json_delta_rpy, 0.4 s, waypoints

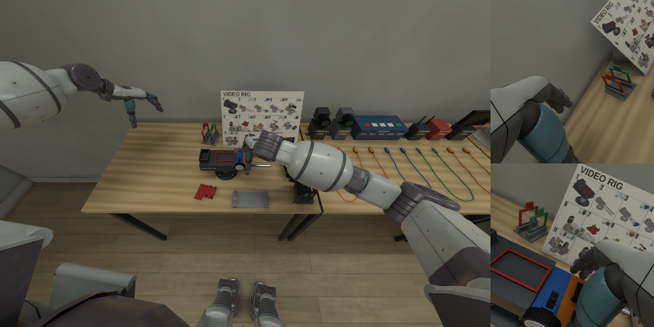R 575 71 97, -3 20 -98, 99 16 0, 117, tips 21 -16 151, 34 121 155, 9 121 154. L 658 555 227, 1 1 -100, -91 42 -1, 119, tips 21 14 152, 32 -129 154, 7 -130 154. Base. Head 8 54. Camera 101 10 718, 58 8 -81, 14 -99 0

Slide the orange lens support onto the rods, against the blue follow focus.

{"right": {"position": {"x": 0.0, "y": 0.0, "z": 2.0}, "rotation": {"roll": 0.0, "pitch": 0.0, "yaw": -0.1}, "grip": 0.89, "thumb": {"thumb_x": -0.2, "thumb_y": 11.1, "thumb_z": 2.1}, "index": {"index_x": 0.0, "index_y": -1.1, "index_z": 0.0}, "middle": {"middle_x": -0.1, "middle_y": -2.0, "middle_z": 0.0}}, "left": {"position": {"x": 0.1, "y": -0.9, "z": 0.0}, "thumb": {"thumb_x": 0.0, "thumb_y": -0.9, "thumb_z": 0.0}, "index": {"index_x": 1.6, "index_y": 3.9, "index_z": 1.0}, "middle": {"middle_x": 2.1, "middle_y": 2.0, "middle_z": 0.0}}}
